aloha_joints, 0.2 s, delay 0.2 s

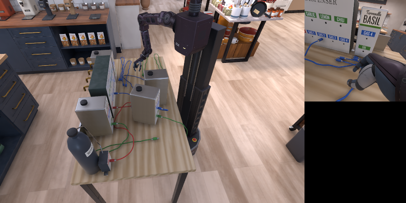R joints 28 81 -119 96 -73 -53 -152, 224 -411 950, 33 41 -85, 81 -59 3, 14, tips 13 20 104, 13 57 105, 5 37 62, -8 34 56, -18 33 50. Torso joints 912. Base. Camera 861 696 1830, -41 -57 -71, -81 59 0
[0.481, 1.422, -2.080, 1.671, -1.281, -0.919, -2.657, 0.18, 0.013, 0.020, 0.104, 0.013, 0.057, 0.105, 0.005, 0.037, 0.062, -0.008, 0.034, 0.056, -0.018, 0.033, 0.050, 0.912, 0.000, 0.000, 0.000]

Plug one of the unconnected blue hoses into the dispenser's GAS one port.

[0.484, 1.424, -2.078, 1.682, -1.272, -0.917, -2.672, 0.19, 0.013, 0.020, 0.105, 0.013, 0.058, 0.105, 0.005, 0.037, 0.062, -0.008, 0.034, 0.055, -0.018, 0.033, 0.050, 0.911, 0.001, 0.006, 0.028]
